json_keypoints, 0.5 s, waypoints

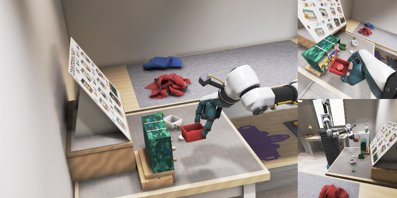R 413 -536 156, 39 -12 -91, -28 -96 0, 28, tips 15 17 124, 15 76 125, 6 44 63, -10 42 56, -22 41 51. Base. Camera 1087 416 772, -43 -81 -40, -85 51 -11
{"arm": {"points": [366.2, -522.0, 265.9, 420.0, -512.8, 156.3, 406.5, -558.8, 156.3], "thumb": [14.9, 17.1, 124.4], "index": [15.1, 75.7, 125.4], "middle": [6.2, 44.4, 62.8], "ring": [-9.9, 42.1, 56.2], "little": [-22.0, 41.3, 51.5]}, "base": [0.0, 0.0, 0.000]}

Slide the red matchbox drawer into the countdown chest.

{"arm": {"points": [372.1, -535.3, 244.0, 443.1, -535.4, 145.9, 436.2, -567.1, 146.3], "thumb": [16.1, 34.9, 121.4], "index": [16.9, 58.3, 122.3], "middle": [6.2, 44.4, 62.7], "ring": [-10.0, 41.5, 56.3], "little": [-21.3, 40.5, 52.2]}, "base": [0.1, -0.1, 0.000]}
